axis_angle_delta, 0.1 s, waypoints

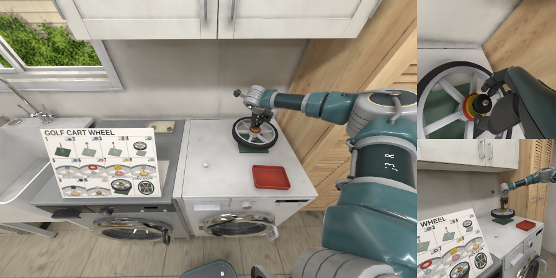R 608 -418 997, 1 -3 -100, 43 -90 3, 43, tips 15 18 124, 24 76 126, 6 75 125, -10 40 66, -22 39 60. Base. Camera 132 -27 1452, 68 -19 -71, -27 -96 0

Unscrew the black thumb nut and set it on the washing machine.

position: 0.0 0.1 0.0; rotation: -0.90 0.17 0.40 0.3; gripper: 3.3; thumb: 0.0 0.5 0.0; index: 0.0 -0.6 -0.1; middle: 0.0 -0.5 0.0; little: 0.1 -0.1 -0.1
base: 0.0 0.0 0.0
